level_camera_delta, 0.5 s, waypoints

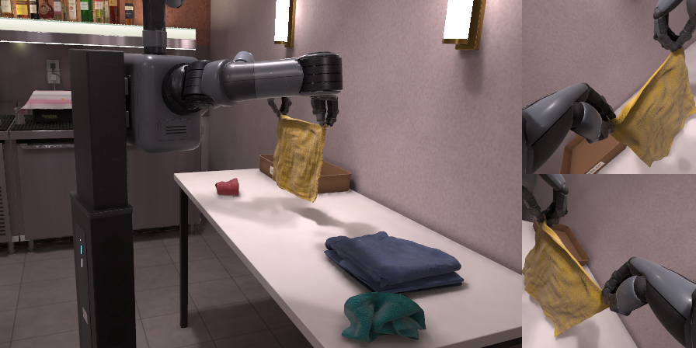R 208 211 1521, 12 98 17, 57 -21 80, 0, tips 16 46 120, 24 53 123, 6 58 125, -13 52 121. L 80 210 1712, 19 98 5, -95 20 -25, 1, tips 14 -40 122, 24 -58 124, 6 -59 125, -13 -53 121. Base. Camera 1367, 1 25 97, 100 -4 0

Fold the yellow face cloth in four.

R501500497500500500500t503513494i499491496m500493497r500500500 L501500498500500500499t505483493i499512495m500506497r500500500 B501500552
